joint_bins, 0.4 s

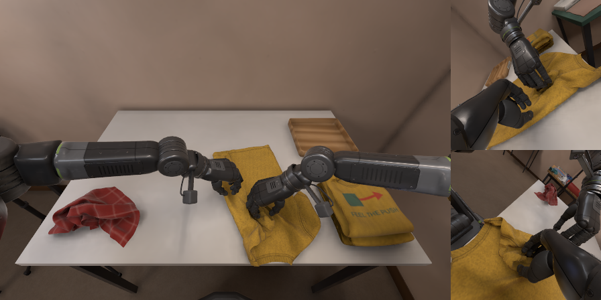R joints 89 51 -107 113 103 -44 -40, 368 -116 815, -3 -4 -100, -4 100 -3, 26, tips 15 26 124, 21 67 126, 4 67 125, -12 68 122, -28 70 109. L joints 86 36 -101 109 79 -32 0, 421 -12 848, 3 -14 -99, -26 95 -14, 9, tips 15 -35 124, 21 -59 125, 4 -59 125, -13 -59 122, -28 -62 109. Torso joints 259. Base. Head 0 42. Camera 111 -1 1349, 69 0 -72, 0 -100 0

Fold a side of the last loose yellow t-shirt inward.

128 128 128 128 128 128 128 22 128 133 128 128 122 128 128 123 128 128 123 128 128 123 128 128 128 128 128 128 128 128 24 128 128 128 128 128 128 128 128 128 128 128 128 128 128 128 128 128 128 128 128 128
